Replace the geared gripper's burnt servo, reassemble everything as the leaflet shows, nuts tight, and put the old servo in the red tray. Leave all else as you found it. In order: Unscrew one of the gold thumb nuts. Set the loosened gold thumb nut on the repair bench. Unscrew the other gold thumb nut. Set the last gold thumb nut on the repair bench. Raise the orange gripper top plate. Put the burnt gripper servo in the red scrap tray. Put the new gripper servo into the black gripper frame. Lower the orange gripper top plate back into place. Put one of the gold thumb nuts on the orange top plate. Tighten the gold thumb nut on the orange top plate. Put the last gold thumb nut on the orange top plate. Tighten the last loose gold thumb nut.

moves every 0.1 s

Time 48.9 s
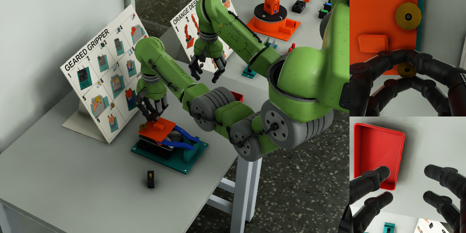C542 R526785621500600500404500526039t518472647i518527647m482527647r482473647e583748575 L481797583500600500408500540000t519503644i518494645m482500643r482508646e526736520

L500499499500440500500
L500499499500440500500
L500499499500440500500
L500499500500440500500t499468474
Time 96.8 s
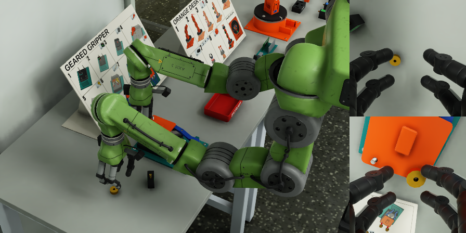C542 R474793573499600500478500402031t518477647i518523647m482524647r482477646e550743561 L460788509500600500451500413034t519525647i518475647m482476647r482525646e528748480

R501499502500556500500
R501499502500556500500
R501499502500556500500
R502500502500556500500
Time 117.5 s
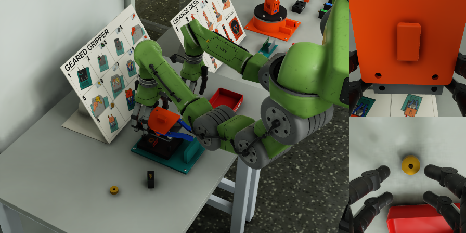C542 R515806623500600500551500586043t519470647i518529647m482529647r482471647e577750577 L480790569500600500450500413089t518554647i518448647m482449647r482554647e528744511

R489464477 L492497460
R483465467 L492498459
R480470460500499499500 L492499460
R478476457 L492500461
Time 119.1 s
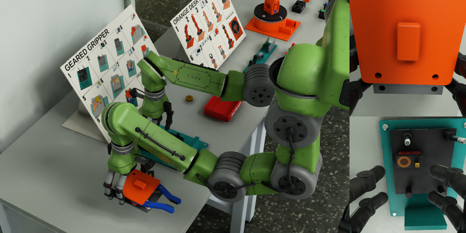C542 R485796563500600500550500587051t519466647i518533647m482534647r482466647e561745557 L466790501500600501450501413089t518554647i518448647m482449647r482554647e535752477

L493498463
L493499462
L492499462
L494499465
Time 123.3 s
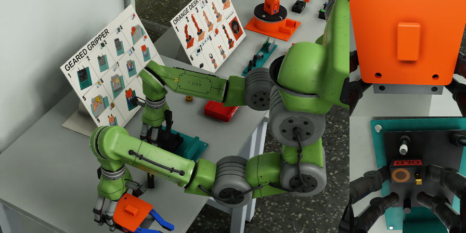C542 R485805564500600500550500587036t518475647i518527647m482518645r482481645e562748557 L462790482500600500450500413089t518554647i518448647m482449647r482554647e535749470

R502469501t500517494i500475491m500483493r500517493
R504456503500503500500t500519493i500472489m500482493r500518493
R512460510500517499500t500520493i500471489r500513495
R522472519500533499500t500517495i500476492m500497500r500503500
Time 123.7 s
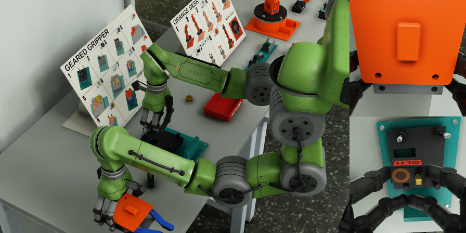C542 R487790566500600500558500581034t518476646i518526646m482506640r482494640e563744558 L462790482500600500450500413089t518554647i518448647m482449647r482554647e535749470

R531486528500546499500t500513497i500482495m500502502r500498502
R537495533500554499500t500510498i500486497m500506503r500494503
R538500534500557499500t500508498i499489498m500508503r500492503
R538500534500558499500t500506498i499491498m500509503r500491503
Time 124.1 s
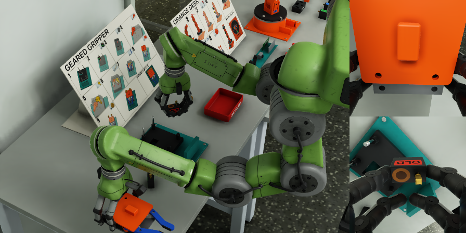C542 R501786579499600500598501519035t518476647i518527647m482510643r482489643e573748562 L462790482500600500450500413089t518554647i518448647m482449647r482554647e535749470

R538500534500558499500t500505498i499492498m500508502r500492502
R538500533500557499500t500504499i499493499m500506502r500494502
R538501533500557499500t500504499i499494499m500505501r500495501
R539501534500558499500t500506499i499491498m500500499r500499500
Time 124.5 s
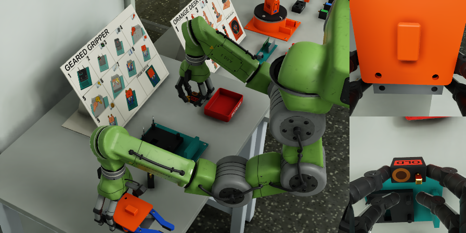C542 R517786593499600500579501439036t518475647i518527647m482518646r482481645e583752565 L462790482500600500450500413089t518554647i518448647m482449647r482554647e535749470

R539500534500558499500t500509497i499487496m500495498r500505498
R538501534500557499500t500511497i499484495m500492497r500508497
R536506532500552499500i499484495m500493498r500508498
R534512530500545499500i499485496m500496499r500504499
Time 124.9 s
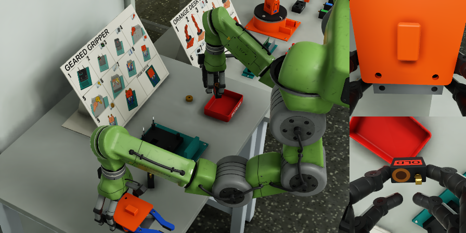C542 R532787608499600500509500400035t518476647i518527647m482512643r482487643e591753566 L462790482500600500450500413089t518554647i518448647m482449647r482554647e535749470

R530521526500527499500t500508498i499488497m500501501r500499501
R524526521500510499500t500507498i499490498m500504502r500495502
R514518511t500505498i499492498m500506502r500494502
R506506503t500505499i499493499m500506502r500494502
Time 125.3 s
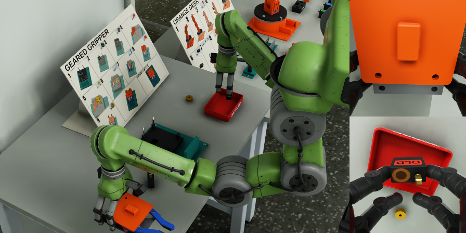C542 R542796617500600499484499401036t518475647i518527647m482514644r482484645e595760568 L462790482500600500450500413089t518554647i518448647m482449647r482554647e535749470

Rt500504499i499494499m500505501r500495501
R501499499t500506498i499492498m500502500r500499500
Rt500507498i499489497m500498499r500502499
Rt500509497i499486496m500494498r500506498
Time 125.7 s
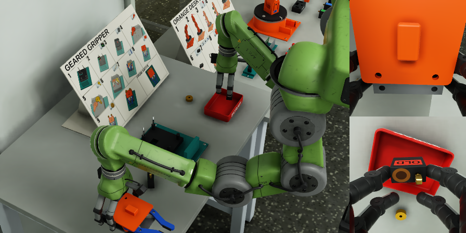C542 R542796617500600500484499401036t518475647i518527647m482518645r482481645e595760567 L462790482500600500450500413089t518554647i518448647m482449647r482554647e535749470

R500505500t500513496i498481494m500489496r500511496
R497515500i498480494
R496521499501500500500t500512497i498482495m500495499r500505499e500507498
R498521499t500509497i498486496m500502501r500498501
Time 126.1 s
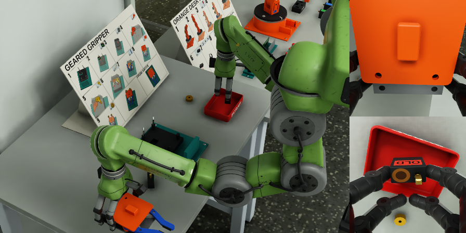C542 R541802617500600500484500401035t518476647i518526647m482508641r482491642e595762567 L462790482500600500450500413089t518554647i518448647m482449647r482554647e535749470

R500518499t500507498i498489497m500507503r500493503
R501515500t500506499i498491498m500508503r500492503
R501510500t500505499i498493498m500508502r500492502
Ri498494499m500506502
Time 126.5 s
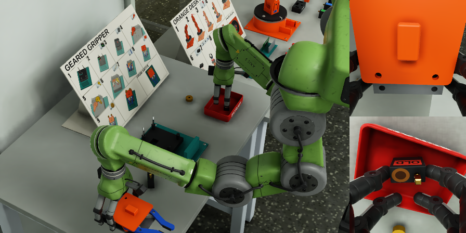C542 R540809617500600500484500401036t518475647i518526647m482516645r482484645e596764566 L462790482500600500450500413089t518554647i518448647m482449647r482554647e535749470

Rt500504499i498495499r500496501
Rt500506498i498492498m500501500r500499500
Rt500509497i498487496m500494498r500505498
Rt500505499i499493499m500497499r500503499
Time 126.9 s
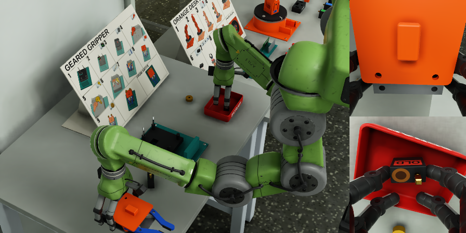C542 R540809617500600500484500401035t518475647i518527647m482516645r482483644e596764566 L462790482500600500450500413089t518554647i518448647m482449647r482554647e535749470

Rt500499500i500501500m500501500r500499500
Rm500504501r500496501
Rt500498500i500502500m500505501r500495501
Rt500498500i500502500m500505501r500496501
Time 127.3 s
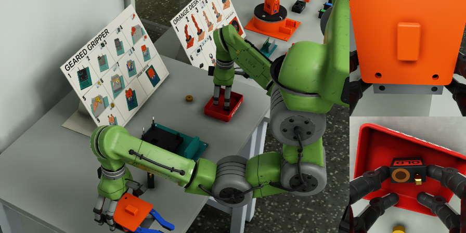C542 R540809617500600500484500401040t518473647i518528647m482519645r482480645e596764566 L462790482500600500450500413089t518554647i518448647m482449647r482554647e535749470

R501500500t500497500i500503500m500504500r500496500
Rt500493500i500507500m500512501r500490501
Rt500495500i500505500r500490501
Ri500502500m500509501r500491501
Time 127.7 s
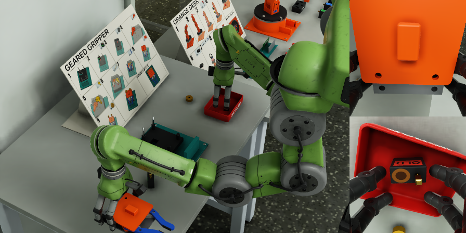C542 R540809617500600500484500401051t518467647i518534647m482530646r482471646e596764566 L462790482500600500450500413089t518554647i518448647m482449647r482554647e535749470

hold
Rm500502500
hold
Rm500501500
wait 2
R501490499
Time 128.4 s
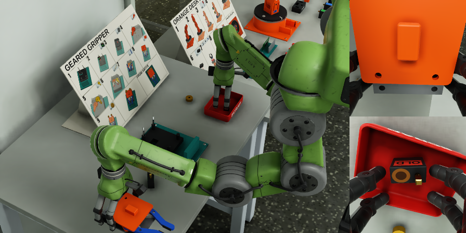C542 R540809617500600500484500401050t518467647i518533647m482533646r482468646e596764566 L462790482500600500450500413089t518554647i518448647m482449647r482554647e535749470

R501478499t500498500i500502500m500502500r500497500
R500465497
R496457492499499500500m500502500
R485468477499498500500
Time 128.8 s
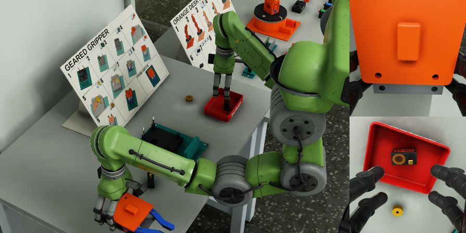C542 R539793614499600500485500401054t518465647i518535647m482534646r482465646e595759567 L462790482500600500450500413089t518554647i518448647m482449647r482554647e535749470

R475484463500497500500
R470494456500496499500
R469497455499496500500
R469498455499497500500
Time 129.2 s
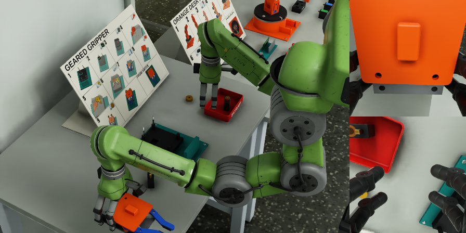C542 R526791595500600500490500400054t518465647i518535647m482534646r482465646e591757563 L462790482500600500450500413089t518554647i518448647m482449647r482554647e535749470

R470498455499497500500
R470497455499497501500
R471497455499497501500
R471498455499496501500
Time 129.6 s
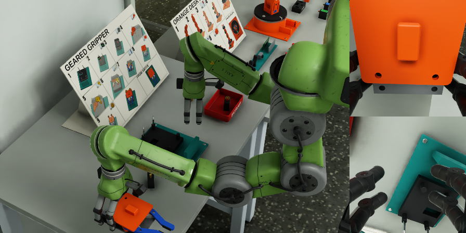C542 R512790576500600500495500400054t518465647i518535647m482534646r482465646e584756560 L462790482500600500450500413089t518554647i518448647m482449647r482554647e535749470

R470498455500496501500
R470497456500497501500
R470497456499497501500
R470497456499496501500
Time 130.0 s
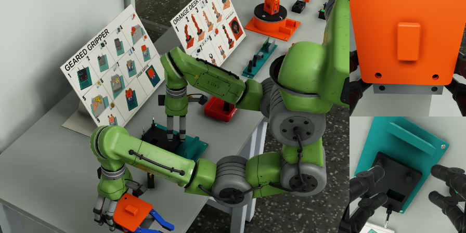C542 R499790556500600501500501400054t518465647i518535647m482534646r482465646e573755554 L462790482500600500450500413089t518554647i518448647m482449647r482554647e535749470

R470497456499496500500
R470499456499497501500
R471504457499497501500
R473514460
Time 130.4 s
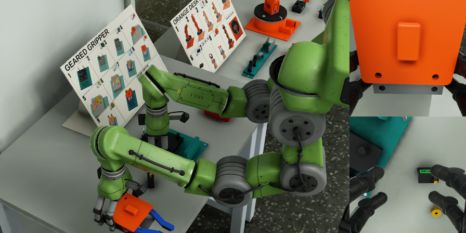C542 R486791537501600501505500400054t518465647i518535647m482534646r482465646e560751547 L462790482500600500450500413089t518554647i518448647m482449647r482554647e536749470

R477521465
R486515479
R496505493
hold
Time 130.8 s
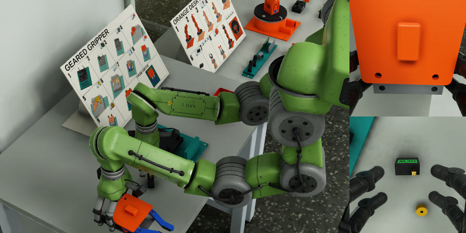C542 R480797529501600500505500400054t518465647i518535647m482534646r482465646e555749542 L462790482500600500450500413089t518554647i518448647m482449647r482554647e536749470

hold
hold
hold
hold
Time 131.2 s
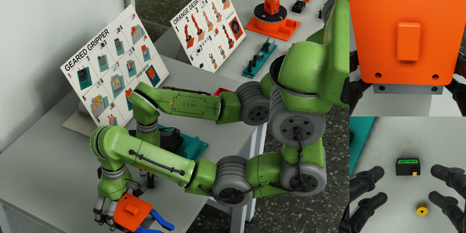C542 R481797529500600500505500400054t518465647i518535647m482534646r482465646e555749542 L462790482500600500450500413089t518554647i518448647m482449647r482554647e536749470

R501499502
hold
R502499501
hold
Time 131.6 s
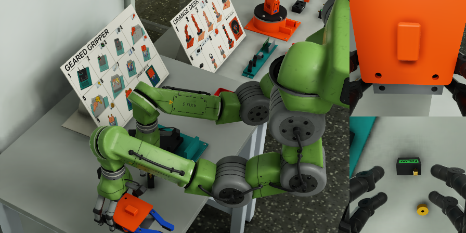C542 R481797529500600500505500400054t518465647i518535647m482534646r482465646e555749542 L462790482500600500450500413089t518554647i518448647m482449647r482554647e536749470

hold
R495509499
R489519499
R491523499
